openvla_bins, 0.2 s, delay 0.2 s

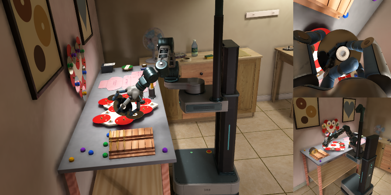R -140 53 1480, -62 68 38, -75 -67 -2, 113, tips 0 -65 157, 28 0 158, 0 67 158, 23 0 98. Base. Camera 793, -9 -91 -41

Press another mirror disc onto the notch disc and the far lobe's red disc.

112 121 161 112 167 149 155 128 128 128 128 128 128 128 128 128 128 128 128 128 128 128
